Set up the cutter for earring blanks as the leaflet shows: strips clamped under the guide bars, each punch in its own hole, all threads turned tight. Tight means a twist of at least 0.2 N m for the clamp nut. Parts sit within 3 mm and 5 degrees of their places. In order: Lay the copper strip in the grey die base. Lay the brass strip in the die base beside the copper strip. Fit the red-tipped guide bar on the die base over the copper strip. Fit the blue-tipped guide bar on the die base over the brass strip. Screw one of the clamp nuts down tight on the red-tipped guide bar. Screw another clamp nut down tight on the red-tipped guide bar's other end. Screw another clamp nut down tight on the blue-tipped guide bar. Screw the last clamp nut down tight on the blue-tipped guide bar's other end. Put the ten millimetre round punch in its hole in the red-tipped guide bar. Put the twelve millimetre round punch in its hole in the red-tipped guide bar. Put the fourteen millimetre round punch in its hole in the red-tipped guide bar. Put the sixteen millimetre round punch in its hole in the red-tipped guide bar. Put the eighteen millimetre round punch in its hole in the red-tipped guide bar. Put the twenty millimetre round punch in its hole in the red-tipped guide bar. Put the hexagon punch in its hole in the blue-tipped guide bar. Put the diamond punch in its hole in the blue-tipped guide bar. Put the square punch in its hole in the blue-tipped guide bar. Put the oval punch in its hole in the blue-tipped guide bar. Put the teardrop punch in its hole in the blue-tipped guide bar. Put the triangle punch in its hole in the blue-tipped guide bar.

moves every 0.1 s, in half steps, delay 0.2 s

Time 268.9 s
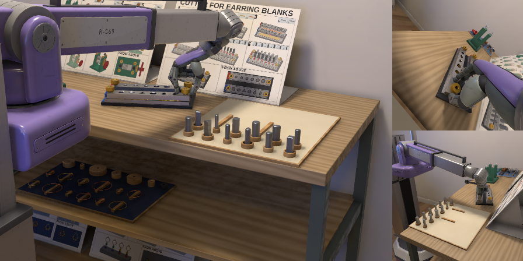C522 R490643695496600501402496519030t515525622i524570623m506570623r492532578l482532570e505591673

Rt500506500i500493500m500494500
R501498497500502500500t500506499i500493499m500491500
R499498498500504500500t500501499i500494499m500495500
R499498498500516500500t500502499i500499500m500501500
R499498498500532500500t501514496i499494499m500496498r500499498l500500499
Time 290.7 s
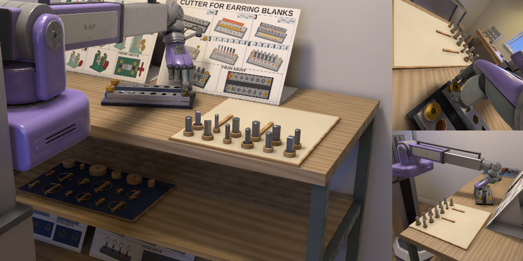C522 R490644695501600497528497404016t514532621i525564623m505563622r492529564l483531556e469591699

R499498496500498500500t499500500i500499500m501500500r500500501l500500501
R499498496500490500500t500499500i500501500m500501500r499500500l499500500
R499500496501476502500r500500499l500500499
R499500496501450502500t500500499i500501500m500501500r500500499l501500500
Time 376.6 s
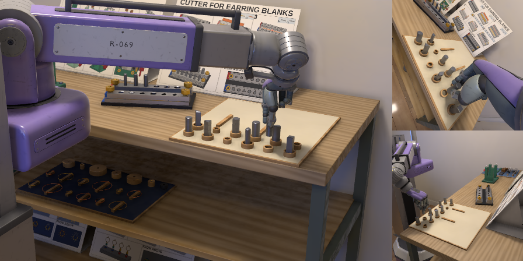C522 R543635609500600500494500600009t515536622i524561623m506560623r492529567l483531559e524582576

R481466524
R469460542500502500500
R452470565
R439484583501504502500
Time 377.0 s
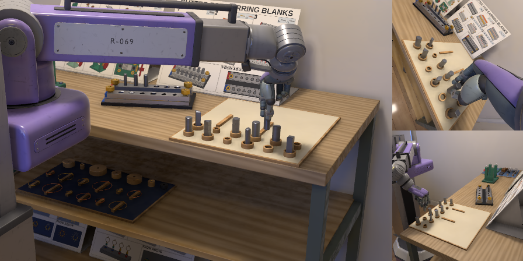C522 R541630612500600500494500600009t515536622i524561623m506560623r492529567l483531559e522579577

R431496595501504502500
R425498601503504501500
R422498604503504501500
R422498604503504501500
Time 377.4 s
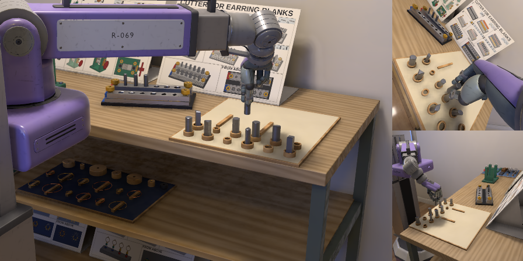C522 R528627629499600499497500600009t515536622i524561623m506560623r492529567l483531559e512575590

R424498604503504501500
R424500604503504501500
R425500601503504501500
R425500601503504501500
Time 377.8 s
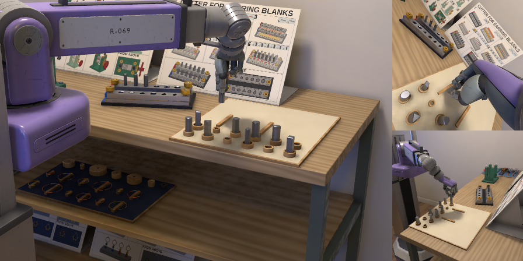C522 R513627650499600500500500600009t515536622i524561623m506560623r492529567l483531559e498575606

R424498604503504501500
R424498604502504499500
R426498603502504499500
R426498603503504501500
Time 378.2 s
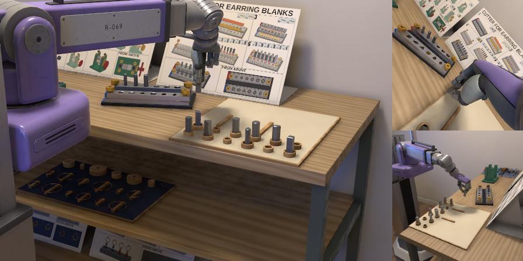C522 R498627671498600500502500600009t515536622i524561623m506560623r492529567l483531559e486575623

R426498603503504501500
R427500600503504501500
R428502598503504501500
R432508592503504501500
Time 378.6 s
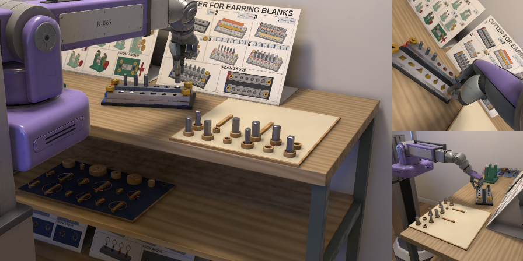C522 R483627692499600500505500600009t515536622i524561623m506560623r492529567l483531559e473575641

R445522576
R459536556503502501500
R476536533
R489526515
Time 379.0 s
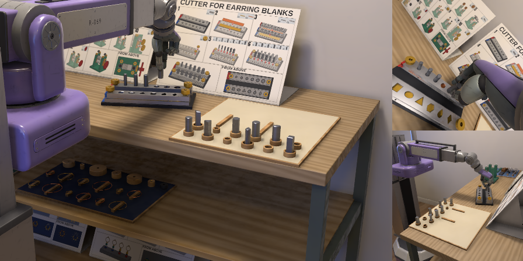C522 R470630710498600501507499600009t515536622i524561623m506560623r492529567l483531559e463577657

R497512503
hold
hold
hold
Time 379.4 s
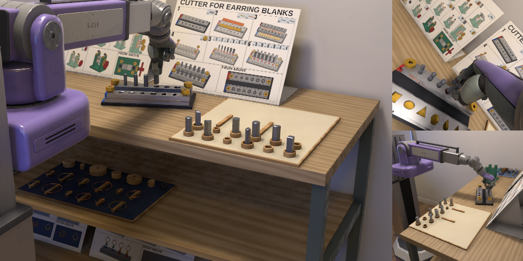C522 R468635713498600502508498600009t515536622i524561623m506560623r492529567l483531559e460583661

hold
hold
R502496495
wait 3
R500498500500490500500
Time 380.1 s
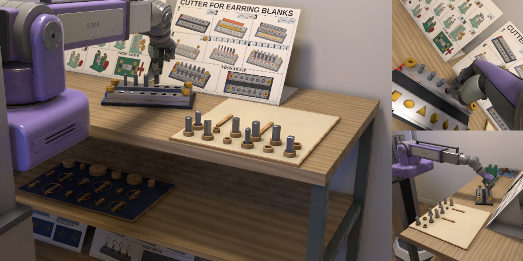C522 R468635713498600502508498600009t515536622i524561623m506560623r492529567l483531559e460583661

R499500503501478497500
R499504503501474497500
R500506500500478500500
R500508500500488500500
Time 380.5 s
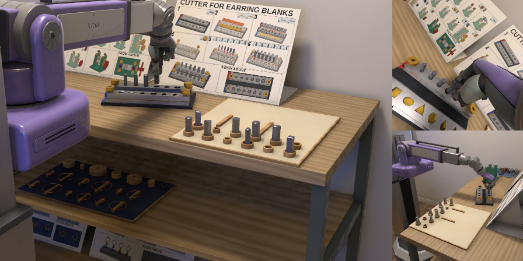C522 R468635713499600502498498600009t515536622i524561623m506560623r492529567l483531559e462583661

R500508500500498500500
R499506498500510500500
R501502497500520500500
R499500498500526500500
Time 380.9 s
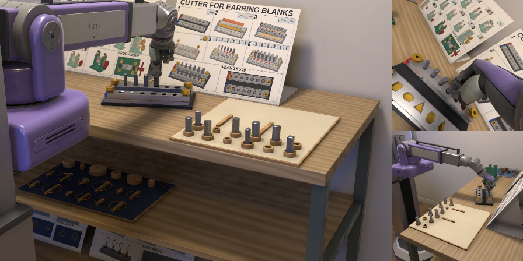C522 R468637714499600502492498600009t515536622i524561623m506560623r492529567l483531559e464584663

R499500498500528500500
R499500498500528500500
R500500496502530499500
R499500498502526499500
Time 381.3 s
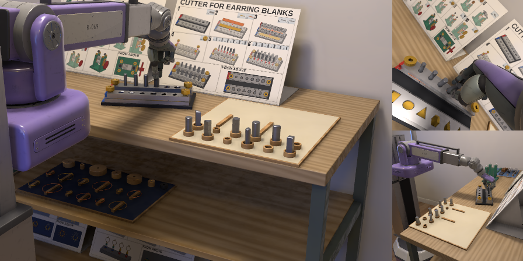C522 R468638714499600502510499600009t515536622i524561623m506560623r492529567l483531559e460585662

R499500498500520500500
R502498499500512500500
R501498497
hold
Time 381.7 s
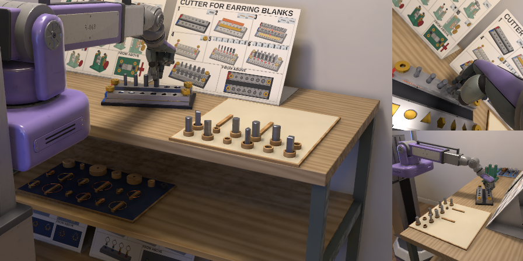C522 R468639714499600502526498597009t515536622i524561623m506560623r492529567l483531559e455585661

hold
hold
R501500497499494498500t499506498i499498499m500494497r499500498
R501504497500488500500
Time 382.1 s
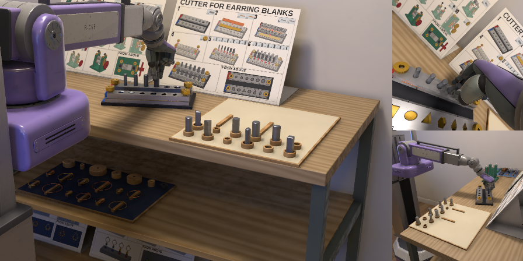C522 R467639713499600502527498596009t515536622i524561623m506560623r492529567l483531559e455585661

R501506497500484500500
R502506499500482500500
R502506499500484500500
R501504497500488500500
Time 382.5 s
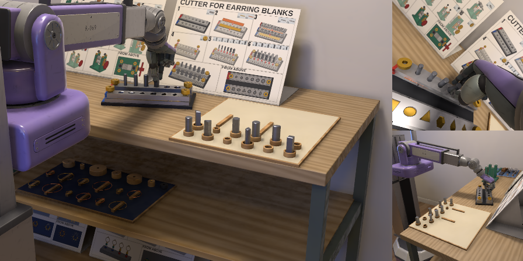C522 R468640713500600502519498598009t515536622i523561622m506560623r492529567l483531559e456586661

hold
hold
hold
Rt500503499i500499500m500497499r500500499l500500501
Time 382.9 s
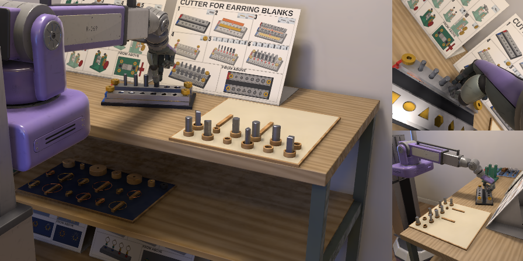C522 R468641713500600502512498599009t515536622i523561622m507560623r492529567l483531559e458587661

Rt500499500i500499500m500501500r500500499l500500501
Ri500501500r499500500l501500500
R499498498m500501500r499500500l501500500
Rt500499500i500502500m500501500r500500499
Ri500502500m500501500r500500499
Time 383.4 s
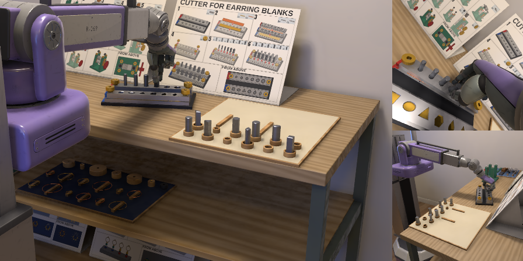C522 R468641713500600502512498599012t515534622i523561622m507561623r492529567l483531559e458587661

Rt500496500i500504500m500504500
Ri500502500m500503500
Rt500496500i500502501m500503500r500500503l500500503
Ri500502501r500500505l500501505
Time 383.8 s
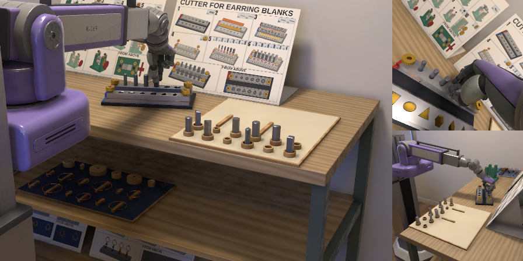C522 R467641713500600502512498599017t515532622i523565622m507564623r492529567l483531559e458587662

Rr500500505l500500505
Ri501500500r500501503l500500506
Ri500499500r500501503l500500505
Rr500501503l500500504
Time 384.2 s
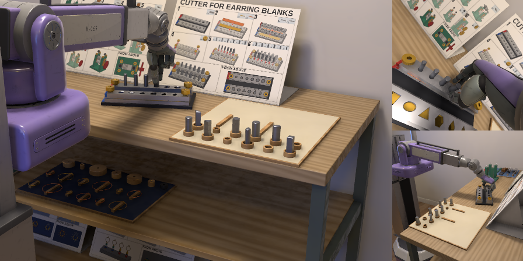C522 R467641713500600502512498599022t515529622i523567623m507566623r492529572l483531563e458587662

Rr500501503l500501502
Rt500499500i500501500m500501500l500501502
R502496499t500497500i500503500m500503500r500501502l500501502
R502490499l500501502
R501482497l500501502
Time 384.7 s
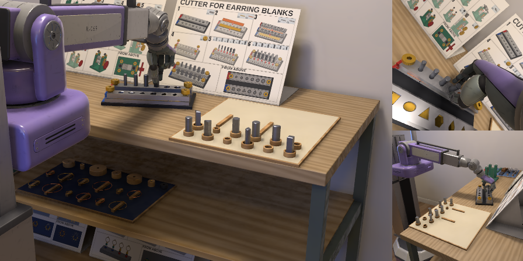C522 R468641713500600502512498599022t515529622i524566623m507567623r492530577l482531568e458587662

R500472496
R503458492500504500500
R510448486500512500500l500500501
R523460466500534500500
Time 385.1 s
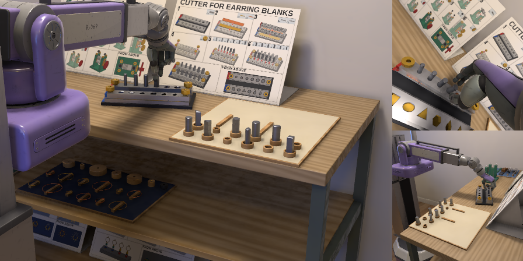C522 R468637713500600502512498599027t515527622i524569623m507569623r492531578l482532570e458585661

R538478441500556500500
R552494416500578500500
R560500398498596501500
R562504387498606501500
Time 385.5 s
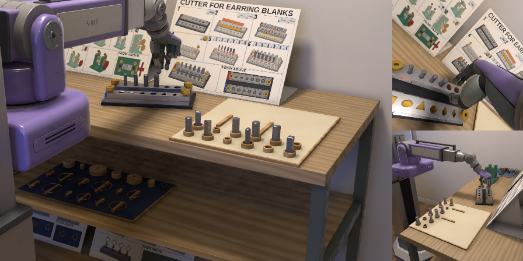C522 R473630705500600502539499592027t515527622i524569623m507569623r492531578l482532570e456579656

R560506381497610499500
R552510378497612497500
R545510376497610497500
R536512375497610499500
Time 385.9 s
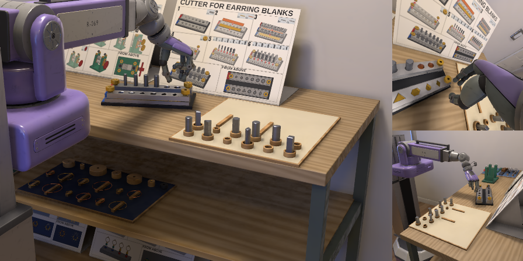C522 R485631683499600502591500542027t515527622i524569623m507569623r492531578l482532570e452579644

R528512372496610500500
R521512370496610500500
R515510375496604501500
R510510389496592501500
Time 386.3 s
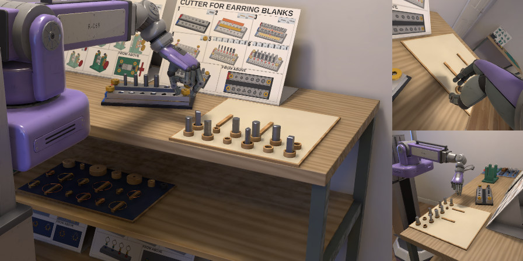C522 R491634657500600502595501468027t515526622i524569623m507569623r492531578l482532570e453580640

R506510408496576501500
R503506441496548501500
R502504467496526501500
R501502487
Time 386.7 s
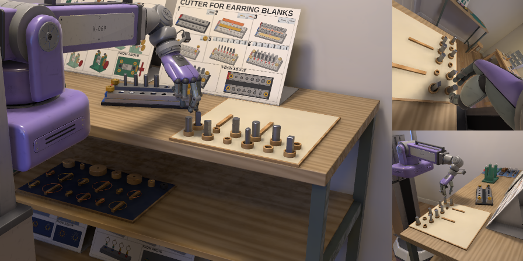C522 R493636637500600501561501421027t515527622i524569623m507569623r492531578l482532570e460582635

R500500496498504501500
hold
hold
hold
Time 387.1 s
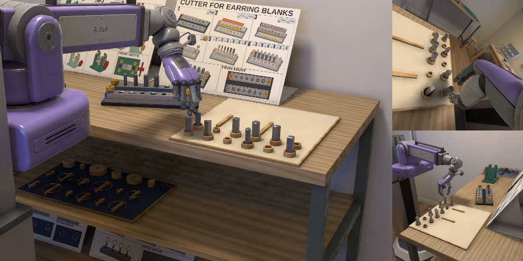C522 R493636634500600500555500416027t515526622i524569623m507569623r492531578l482532570e462582634

hold
hold
R499500498
hold
hold
R502500499
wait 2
R500506500
R500514500
R500522500
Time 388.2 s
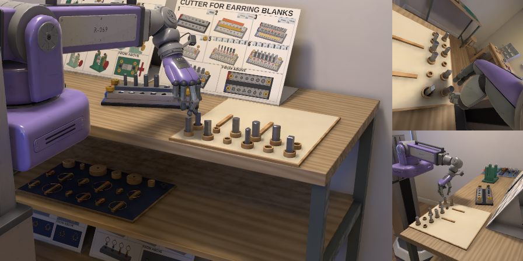C522 R493636635500600500555500416027t515526622i524569623m507569623r492531578l482532570e462583635

R502526499
R502528499
R501526497
R499518498
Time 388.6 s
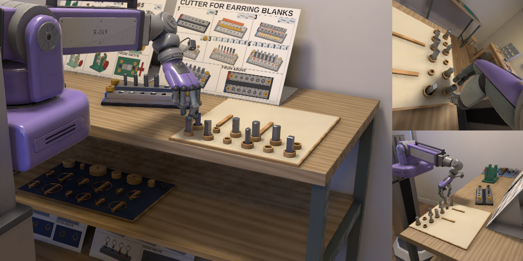C522 R493641635500600500555500416027t515526622i524569623m507569623r492531578l482532570e462586635

R499510498
hold
hold
hold
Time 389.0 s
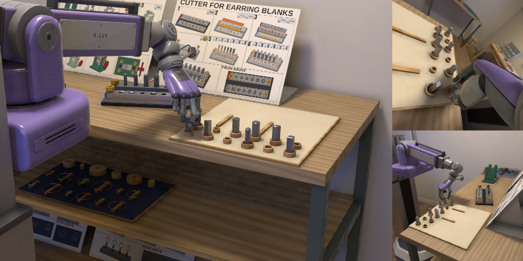C522 R493645635500600500555500416027t515526622i524569623m507569623r492531578l482532570e462589635

Rt500504500i500495500m500495500
Rt500506500i500494500m500494500
Ri500493500m500494500
Rt500505500i500494499m500494500
Rt500505500i500494499m500494500
